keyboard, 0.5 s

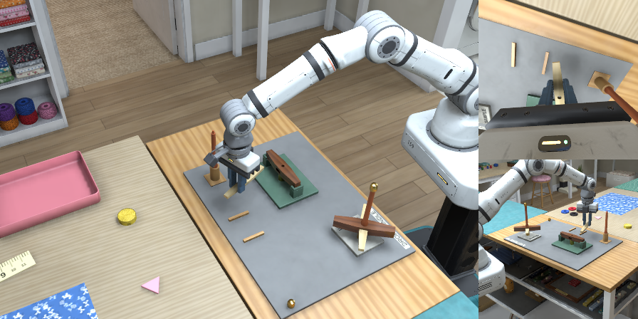R -3 966 952, -1 100 0, -75 0 66, 19. Base. Camera 1953, 0 68 74, 100 0 0

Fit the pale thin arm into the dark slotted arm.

> d14 f17 w24 e18 x19
